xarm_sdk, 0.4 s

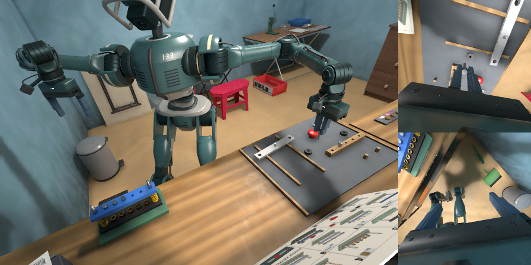R 329 -255 310, 0 0 -100, 0 -100 0, 110. L 185 608 148, 0 0 -100, -79 -61 0, 14. Base. Camera 822 352 623, -76 -24 -60, -20 97 -13
right.set_servo_cartesian([329.3, -254.7, 310.1, 180.0, 0.0, 0.0])
right.set_gripper_position(850)
left.set_servo_cartesian([184.7, 608.5, 147.7, -179.9, 0.2, -52.3])
left.set_gripper_position(105)
base.move(0.0, 0.0, 0.0)

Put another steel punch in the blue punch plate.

right.set_servo_cartesian([329.3, -254.7, 310.0, 180.0, 0.0, 0.0])
left.set_servo_cartesian([233.3, 514.6, 159.3, -180.1, -0.3, -52.4])
left.set_gripper_position(59)
base.move(0.0, -0.1, 0.0)
